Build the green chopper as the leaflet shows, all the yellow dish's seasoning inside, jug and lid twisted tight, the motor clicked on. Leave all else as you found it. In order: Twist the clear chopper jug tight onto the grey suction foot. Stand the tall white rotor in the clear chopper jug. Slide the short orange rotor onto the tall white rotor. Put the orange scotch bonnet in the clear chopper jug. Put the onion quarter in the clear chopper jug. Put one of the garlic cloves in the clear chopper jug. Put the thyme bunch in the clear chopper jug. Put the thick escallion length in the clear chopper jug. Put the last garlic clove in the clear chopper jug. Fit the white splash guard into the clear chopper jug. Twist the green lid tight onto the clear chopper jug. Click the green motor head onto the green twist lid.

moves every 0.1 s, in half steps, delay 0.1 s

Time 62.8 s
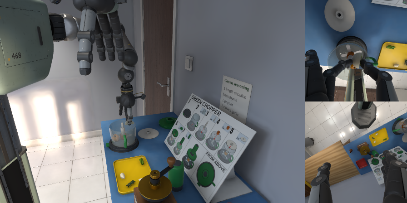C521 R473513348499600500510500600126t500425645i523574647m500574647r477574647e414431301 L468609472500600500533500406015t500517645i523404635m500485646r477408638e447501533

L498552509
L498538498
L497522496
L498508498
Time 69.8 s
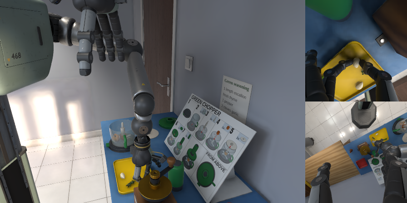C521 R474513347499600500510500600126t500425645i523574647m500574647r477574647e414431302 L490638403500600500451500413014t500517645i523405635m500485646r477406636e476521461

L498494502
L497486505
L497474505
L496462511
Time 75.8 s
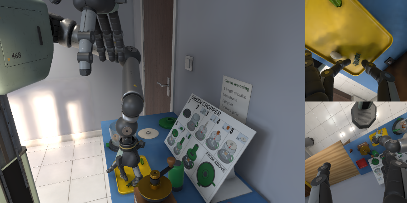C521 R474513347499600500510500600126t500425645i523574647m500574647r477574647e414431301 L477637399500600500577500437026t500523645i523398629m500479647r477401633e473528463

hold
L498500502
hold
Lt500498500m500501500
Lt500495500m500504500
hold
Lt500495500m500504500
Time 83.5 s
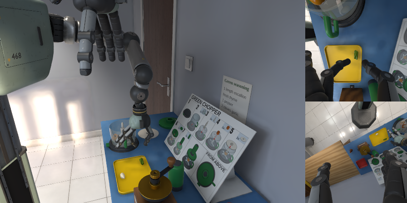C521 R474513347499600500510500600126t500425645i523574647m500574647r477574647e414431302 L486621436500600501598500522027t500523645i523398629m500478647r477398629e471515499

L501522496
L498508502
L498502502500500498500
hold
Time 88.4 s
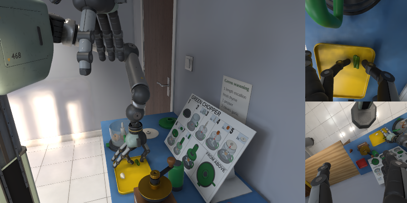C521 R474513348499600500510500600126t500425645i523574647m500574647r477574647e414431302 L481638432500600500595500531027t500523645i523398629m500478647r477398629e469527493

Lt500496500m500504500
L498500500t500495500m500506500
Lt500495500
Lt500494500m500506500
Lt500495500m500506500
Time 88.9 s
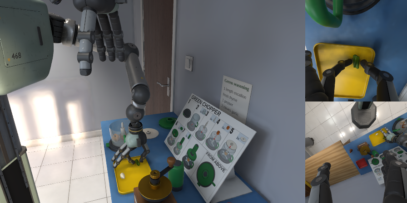C521 R474513348499600500510500600126t500425645i523574647m500574647r477574647e414431302 L481638432500600500595500531017t500519645i523398629m500484647r477398629e469527493

L496500503500500500500t500495500
Lt500497499i500500501m500504498r500500501
Lt500496499i500503503m500505498r500504503
Lt500496499i500505504m500506498r500506505
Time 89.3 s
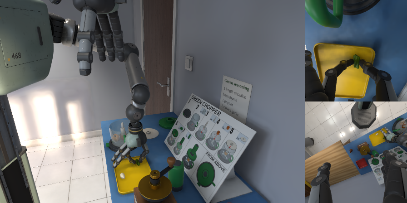C521 R474513348499600500510500600126t500425645i523574647m500574647r477574647e414431302 L481638432500600500595500531011t500516645i523397629m500487647r477397629e469527493

Lt500496499i500506505r500505504
L496498501i500506505r500501501
Li500506504
Li500506504
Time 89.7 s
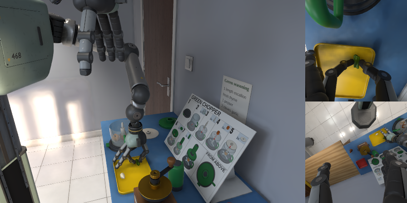C521 R474513348499600500510500600126t500425645i523574647m500574647r477574647e414431302 L481638432500600500595500531010t500516645i523405635m500488647r477405636e469527494

hold
hold
L500490500
L498476502
L497456505
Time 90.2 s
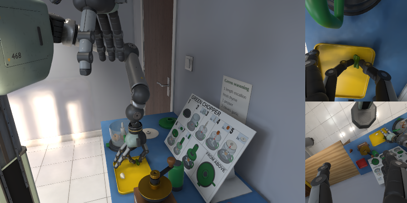C521 R474513348499600500510500600126t500425645i523574647m500574647r477574647e414431302 L481637432500600500595500531010t500515645i523409638m500488647r477404635e469526494

L493440507
L486420525
L474412546e492444554
L462414568500498500500
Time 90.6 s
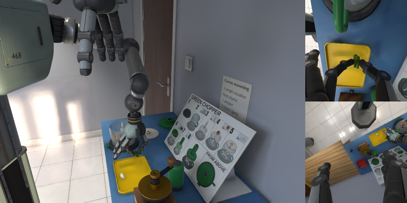C521 R474513347499600500510500600126t500425645i523574647m500574647r477574647e414431301 L479623435500600500595500531010t500515645i523409638m500488647r477404635e469516503

L453428584
L449450593500496500500
L449468595
L455490584
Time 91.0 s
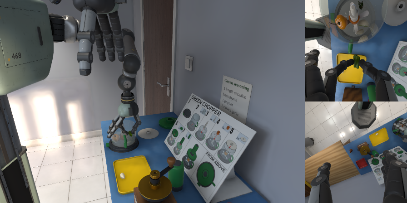C521 R474513348499600500510500600126t500425645i523574647m500574647r477574647e414431302 L469609453501600499594500533010t500515645i523409638m500488647r477404635e457509523

L465508564
L477528539502498502500
L489540518
L495548507
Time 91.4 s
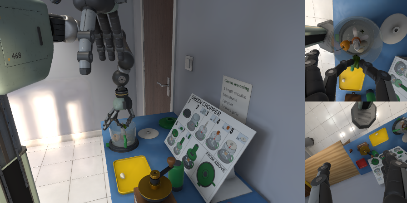C521 R473513348499600500510500600126t500425645i523574647m500574647r477574647e414431302 L463612466500600500594500534010t500515645i523409638m500488647r477404635e449510530

L498546500e505518493
L498534498e507512493
L496520499e505506495
L498508500e502504498
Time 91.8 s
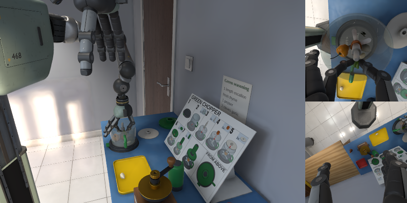C521 R474513348499600500510500600126t500425645i523574647m500574647r477574647e414431302 L462621466500600500594500534010t500515645i523409638m500488647r477404635e450514529

L498502500
hold
hold
hold
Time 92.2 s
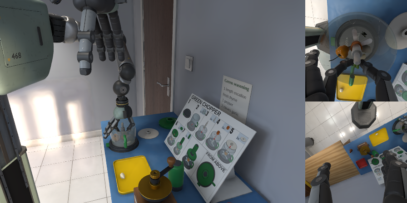C521 R474513348499600500510500600126t500425645i523574647m500574647r477574647e414431302 L462622466500600500594500534010t500515645i523409638m500488647r477404635e450514529

hold
L498496498t500498499m500503499
L498494498t500499500m500501500
L500494498t500501500m500499500
L500494500t500501500
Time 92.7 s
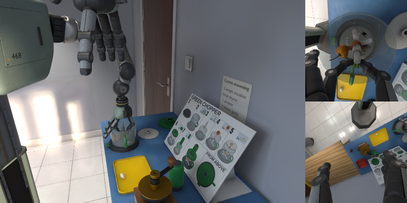C521 R474513348499600500510500600126t500425645i523574647m500574647r477574647e414431302 L462622466500600500594500534011t500516645i523409638m500487647r477403635e450514529

L498490500t500502500m500499500
L498484498t500499500m500501500
L499466492t500503500m500497500
L499448482t500506500i500495497m500493500r500498498
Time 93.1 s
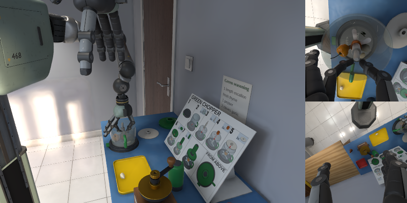C521 R474513348499600500510500600126t500425645i523574647m500574647r477574647e414431302 L463619466500600500594500534013t500517645i523409638m500486647r477404635e449513529

L501436461500498500500t500509500i500492494m500491500r500496496
L502438436500496500500t500506500i500491494e554466451
L504456412500496500500i500494495r500496497e576464418
L504482395500496500500i500496496r500497498e584468394
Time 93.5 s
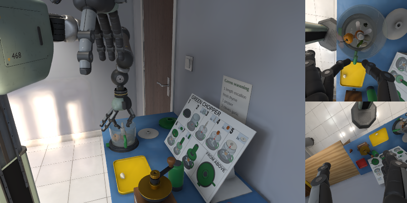C521 R474513348499600500510500600126t500425645i523574647m500574647r477574647e414431302 L464606453500600500593500536028t500524645i523400632m500478647r477404635e460505520

L507514385500494500500i500497498e578494375
L509540384500494500500r500496496
L505562385500494500500m500500499r500496496
L506570391498494500500
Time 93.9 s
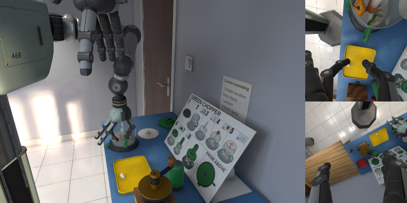C521 R474513347499600500510500600126t500425645i523574647m500574647r477574647e414431302 L466614428500600501591500540029t500524645i523397629m500477647r477400631e474510493

L504566402498496500500
L503554422498496498500
L502538447
L500522469
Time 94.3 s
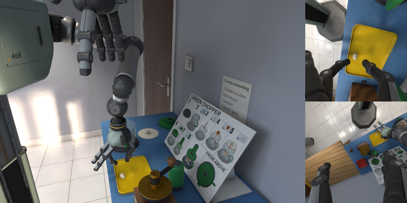C521 R474513347499600500510500600126t500425645i523574647m500574647r477574647e414431302 L467625411500600500590500543029t500524645i523397629m500478646r477398629e476518478

L500508488500500500500
hold
hold
hold
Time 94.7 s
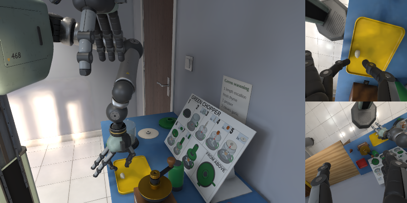C521 R474513347499600500510500600126t500425645i523574647m500574647r477574647e414431301 L468627409500600500590500543029t500524645i523397629m500478646r477398629e476521473

L499506504
L499514506
L500526508e498510500
L500534508e498510498
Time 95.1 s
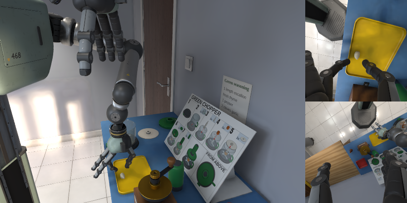C521 R474513347499600500510500600126t500425645i523574647m500574647r477574647e414431301 L468629409500600500590500543029t500524645i523397629m500478646r477398629e475522473

L499532506500502500500e496516499
L498522502e496514499
L500512502
L505502505
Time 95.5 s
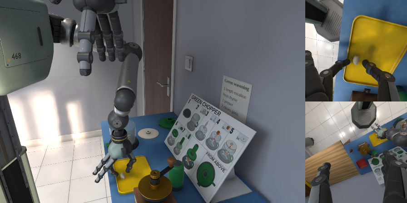C521 R474513348499600500510500600126t500425645i523574647m500574647r477574647e414431302 L468636410500600500591500542029t500524645i523397629m500478646r477398629e475525473

L509498506
L514498510
L516498509
L516498509
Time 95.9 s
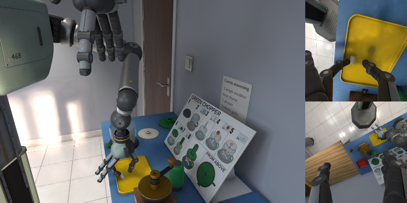C521 R474513347499600500510500600126t500425645i523574647m500574647r477574647e414431302 L471636412500600500591500542029t500524645i523397629m500478646r477398629e475524474

L514498510
L514498510
L512498508
L509498506
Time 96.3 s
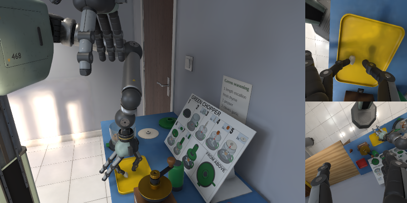C521 R474513348499600500510500600126t500425645i523574647m500574647r477574647e414431302 L474636413500600500591500543029t500524645i523397629m500477646r477398629e475524475

L502492502
L494484499
L485474497
L480468494
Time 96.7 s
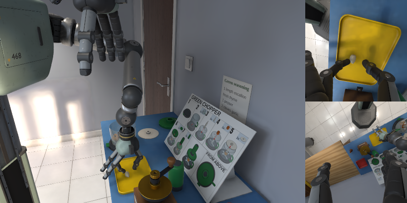C521 R474513348499600500510500600126t500425645i523574647m500574647r477574647e414431302 L474634413500600500591500543029t500524645i523397629m500477646r477398629e475523476

L482470493
L487480496
L494490499
hold
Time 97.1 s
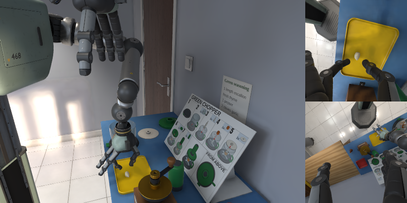C521 R474513347499600500510500600126t500425645i523574647m500574647r477574647e414431302 L471628412500600500590500543029t500524645i523397629m500477646r477398629e476520476

hold
L498504502500502500500
L500510502500504500500
L500520502500506500500
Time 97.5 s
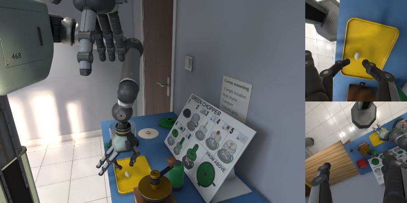C521 R474513348499600500510500600126t500425645i523574647m500574647r477574647e414431302 L472629412500600500591500542029t500524645i523397629m500477646r477398629e476520476

L500528502500506500500
L500532502500504498500
L500530502498504498500
L498524502
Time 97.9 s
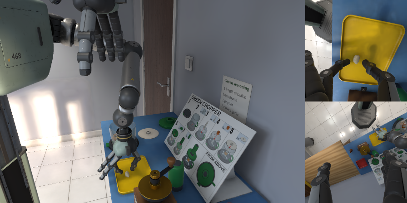C521 R474513347499600500510500600126t500425645i523574647m500574647r477574647e414431302 L472636412500600500593500538029t500524645i523397629m500477646r477398629e475524475

L498514502500500500500
L498506500
hold
hold
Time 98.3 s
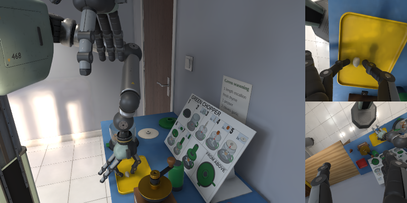C521 R474513347499600500510500600126t500425645i523574647m500574647r477574647e414431302 L472638412500600500593500538029t500524645i523397629m500477646r477398629e474526474

Lt500495499m500503500
Lt500494499m500506500
Lt500494500m500509501
L498498502t500495500m500504500
Lt500496500m500505500
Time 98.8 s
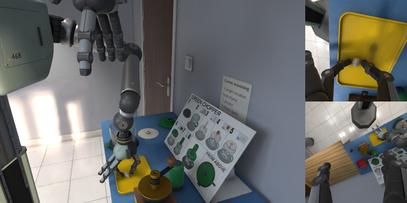C521 R474513348499600500510500600126t500425645i523574647m500574647r477574647e414431302 L472638412500600500593500538019t500519645i523397629m500483647r477398629e474526474

Lt500495500m500504500
Lt500498499i500501501m500504499r500501501
Li500503503m500504498r500503503
Lt500497499i500504503m500506498r500504503
